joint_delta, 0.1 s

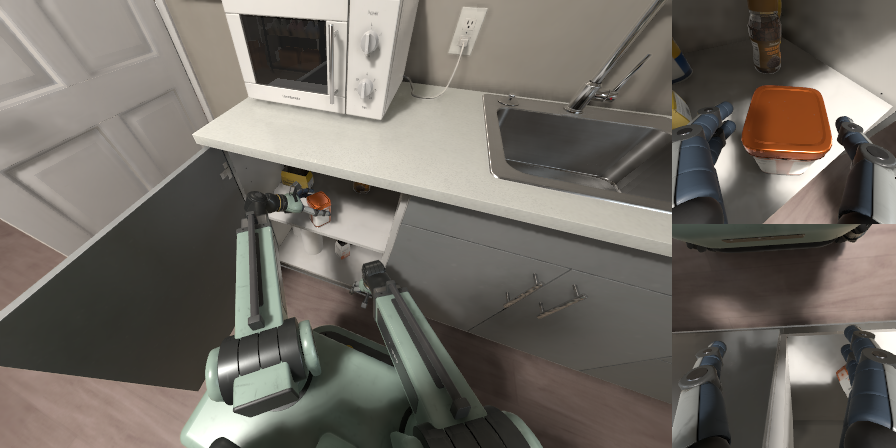R joints -33 67 6 -6 -63 -55, 403 35 370, 11 -4 -99, 0 100 -4, 126, tips 0 -75 146, 12 74 147, -12 74 147. L joints 39 85 26 62 -73 3, 573 327 623, 73 -50 -48, -57 -82 0, 114, tips 0 68 146, 12 -64 147, -12 -64 147. Torso joints 272. Camera 31 30 1237, 59 24 -77, 38 -93 0

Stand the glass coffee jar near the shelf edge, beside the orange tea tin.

L466548514502499549512t500506500i500491499m500490499
